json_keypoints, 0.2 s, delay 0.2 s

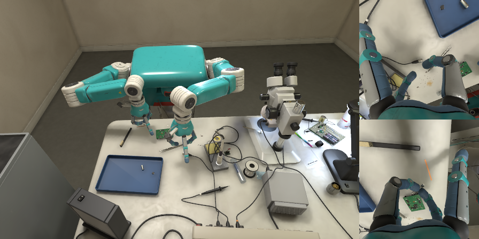R 437 -119 48, 0 1 -100, -56 83 1, 1, tips 0 -8 111, 86 0 117, 0 7 111, -86 0 117. L 609 58 95, 13 -5 -99, 17 -98 8, 21, tips 0 17 111, 97 0 108, 0 -17 111, -96 0 108. Camera 1135 58 760, -71 -1 -71, 2 100 -3
{"right": {"points": [437.0, -120.5, 168.4, 442.6, -128.1, 48.3, 430.8, -110.8, 48.5], "thumb": [0.0, -7.5, 110.5], "index": [85.6, 0.0, 117.1], "middle": [0.0, 6.7, 110.6], "ring": [-85.7, 0.0, 117.0]}, "left": {"points": [594.0, 64.5, 214.3, 612.7, 37.9, 97.0, 605.9, 78.0, 93.9], "thumb": [0.0, 17.4, 110.9], "index": [96.6, 0.0, 108.1], "middle": [0.0, -16.8, 110.9], "ring": [-96.4, 0.0, 108.2]}}

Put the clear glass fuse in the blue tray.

{"right": {"points": [503.0, -132.0, 185.7, 508.8, -139.1, 65.6, 496.0, -123.0, 65.8], "thumb": [0.0, -5.5, 109.5], "index": [87.0, 0.0, 114.9], "middle": [0.0, 4.8, 109.7], "ring": [-89.9, 0.0, 113.9]}, "left": {"points": [594.2, 64.4, 214.1, 612.8, 37.9, 96.8, 606.1, 77.8, 93.7], "thumb": [0.0, 17.3, 110.9], "index": [96.5, 0.0, 108.2], "middle": [0.0, -16.9, 110.8], "ring": [-96.4, 0.0, 108.1]}}
